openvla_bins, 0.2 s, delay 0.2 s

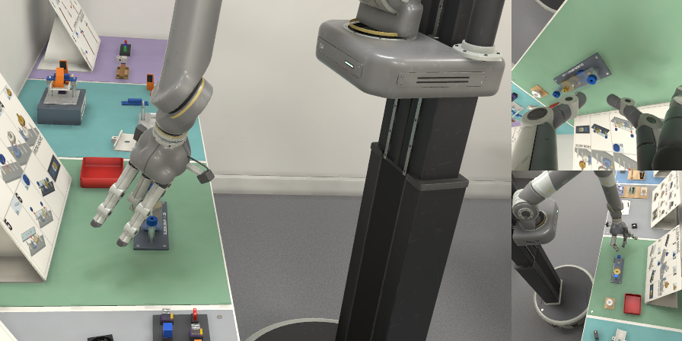R -205 51 1275, -30 64 71, -50 53 -69, 33, tips 0 -30 176, 30 123 158, 0 27 178, -30 123 158. Camera 1502, 10 -90 -43

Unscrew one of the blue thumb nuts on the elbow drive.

126 128 134 92 194 173 57 128 128 128 128 128 128 128 128 128 128 128 128
